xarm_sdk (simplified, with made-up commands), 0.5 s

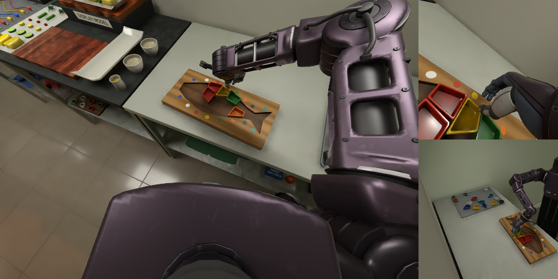R 571 -34 64, 7 -1 -100, 87 -49 7, 15, tips 13 26 104, 20 53 105, 5 53 105, -8 34 55, -18 34 49. Base. Camera 111 6 503, 41 4 -91, 11 -99 0
arm.set_servo_cartesian([571.2, -34.0, 64.1, 176.2, -1.7, 60.8])
arm.set_gripper_position(157)
arm.move_thumb(12.5, 25.6, 104.5)
arm.move_index(20.0, 52.8, 105.3)
arm.move_middle(5.4, 53.3, 105.4)
arm.move_ring(-8.1, 34.0, 54.7)
arm.move_little(-18.5, 33.8, 48.6)
base.move(0.0, 0.0, 0.0)

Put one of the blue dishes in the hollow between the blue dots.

arm.set_servo_cartesian([548.5, -136.8, 77.9, 176.6, -4.7, 69.2])
arm.set_gripper_position(158)
arm.move_thumb(12.5, 25.7, 104.5)
arm.move_index(20.0, 53.2, 105.2)
arm.move_middle(5.4, 53.1, 105.4)
arm.move_little(-17.4, 32.7, 50.3)
base.move(0.0, -0.2, 0.0)
